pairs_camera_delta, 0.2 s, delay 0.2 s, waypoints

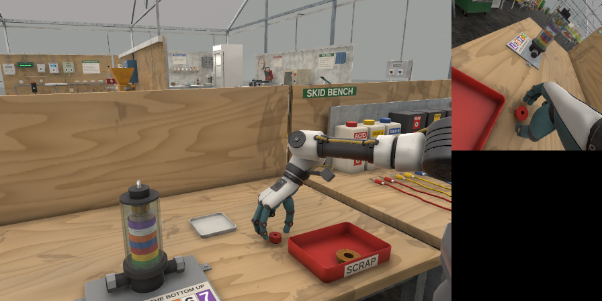R 129 209 807, 1 97 24, -94 10 -33, 49, tips 15 15 124, 24 79 125, 6 78 125, -10 40 66, -21 39 59. Base. Camera 413, -1 -97 -24

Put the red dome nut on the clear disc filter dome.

position x=+0 y=+11 z=+3 rotation rx=+0.3 ry=+0.5 rz=-0.1 grip=-8 thumb thumb_x=+0 thumb_y=+5 thumb_z=+0 index index_x=+0 index_y=-2 index_z=+0 middle middle_x=+0 middle_y=-2 middle_z=+0 ring ring_x=+0 ring_y=+0 ring_z=+0 little little_x=+0 little_y=+0 little_z=+0 | base forward=+1 left=+0 turn_left=+0.0
